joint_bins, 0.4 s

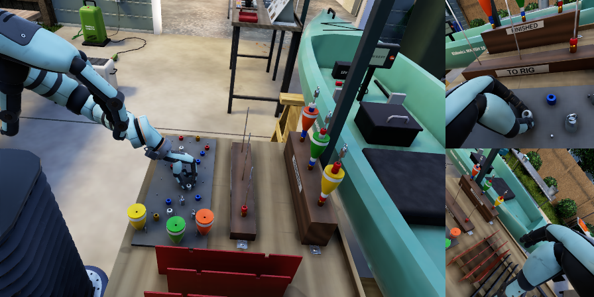R joints 146 91 -99 123 -108 96 -149, 408 -229 446, 0 0 -100, 100 0 0, 81, tips 13 -10 103, 18 89 104, 3 90 105. L joints 34 31 -40 100 32 -73 106, 543 93 14, 17 -47 -87, -94 -34 0, 4, tips 13 -26 104, 14 -47 106, 5 -37 59. Torso joints 240. Base. Camera 515 -477 616, 15 76 -63, 99 -14 7

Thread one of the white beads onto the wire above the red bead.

128 128 128 128 128 128 128 255 128 128 128 128 128 128 128 128 128 139 125 136 134 145 105 130 0 128 128 128 128 128 128 128 128 127 128 128 128 128
